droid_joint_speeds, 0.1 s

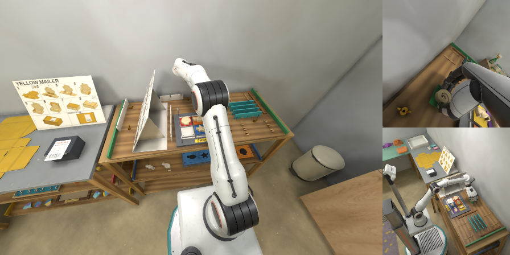R joints -7 44 64 -66 94 76, 762 -48 61, 0 0 -100, 5 -100 0, 38, tips 22 35 177, 34 93 178, 9 96 178, -14 59 81, -31 58 74. Torso joints 389. Base. Camera 19 144 652, 63 -11 -77, -16 -99 0

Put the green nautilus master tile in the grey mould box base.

[-0.09, -0.11, -0.19, -0.24, 0.82, -0.04, 0.83, 0.000, 0.015, -0.005, -0.002, -0.010, -0.003, 0.000, 0.000, 0.000, 0.000, 0.000, 0.000, 0.000, 0.000, 0.000, -0.001, 0.000, 0.000, 0.00]
